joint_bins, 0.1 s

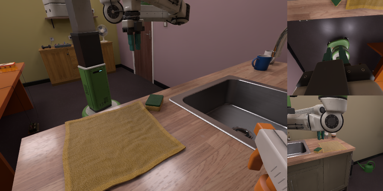R joints -47 85 75 142 -99 -104 -89, 551 -67 1137, 0 0 -100, -12 -99 0, 26. Torso joints 503. Camera 1087 -566 1251, -62 63 -46, 73 69 -5

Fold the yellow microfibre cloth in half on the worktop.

132 136 129 125 124 134 125 70 124
